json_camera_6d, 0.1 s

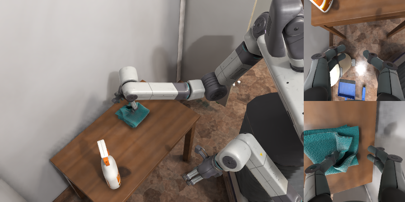R -125 19 1365, -12 50 86, -70 -65 28, 70, tips 0 -47 145, 12 40 147, -12 40 147. L 151 272 1050, -45 44 78, 67 -41 62, 42, tips 0 30 145, 12 -29 147, -12 -29 147. Camera 1567, -3 -62 -78
{"right": {"position": [-0.125, 0.019, 1.365], "rotation": [-0.700, 0.571, -0.429, -0.705, -0.651, 0.282], "gripper": 0.070, "thumb": [0.000, -0.047, 0.145], "index": [0.012, 0.040, 0.147], "middle": [-0.012, 0.040, 0.147]}, "left": {"position": [0.151, 0.272, 1.050], "rotation": [-0.593, -0.798, 0.106, 0.669, -0.415, 0.617], "gripper": 0.042, "thumb": [0.000, 0.030, 0.145], "index": [0.012, -0.029, 0.147], "middle": [-0.012, -0.029, 0.147]}}

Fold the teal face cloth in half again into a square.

{"right": {"position": [-0.125, 0.020, 1.365], "rotation": [-0.700, 0.572, -0.429, -0.705, -0.651, 0.281], "gripper": 0.070, "thumb": [0.000, -0.045, 0.145], "index": [0.012, 0.041, 0.147], "middle": [-0.012, 0.041, 0.147]}, "left": {"position": [0.151, 0.272, 1.050], "rotation": [-0.593, -0.798, 0.106, 0.669, -0.415, 0.617], "gripper": 0.042, "thumb": [0.000, 0.030, 0.145], "index": [0.012, -0.029, 0.147], "middle": [-0.012, -0.029, 0.146]}}
